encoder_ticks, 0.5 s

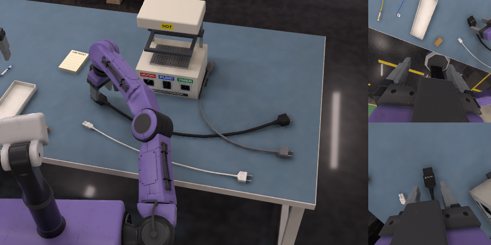R joints 115 1 59 42 -20 -90 9, 662 -13 63, 16 20 -97, 78 -62 0, 53. L joints 152 5 14 35 95 163 111, 514 245 357, 0 0 -100, 0 -100 0, 94. Torso joints 528. Camera -546 -360 1285, 66 4 -75, 3 -100 -2
3351,2057,2715,2530,1818,1026,2150,53,3773,2101,2211,2444,3124,3901,3316,94,528

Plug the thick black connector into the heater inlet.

3294,2037,2718,2507,1771,1073,2130,53,3774,2101,2211,2444,3124,3901,3316,94,527
